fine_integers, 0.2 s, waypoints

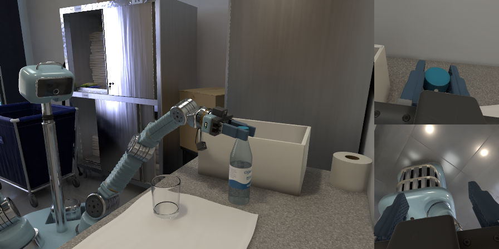R 425 -202 925, 0 0 -100, 0 -100 0, 94. L 550 643 1124, 77 61 -15, 62 -78 -1, 35. Camera 1181 305 1322, -94 25 -24, 25 97 0
42481,-20208,92473,31405,-3,-35,9400,55025,64311,112429,-19864,-6842,-17038,3537

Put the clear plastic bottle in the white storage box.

42498,-20259,92410,31413,-2,-21,9400,53311,63313,114829,-19587,-6898,-17112,2689
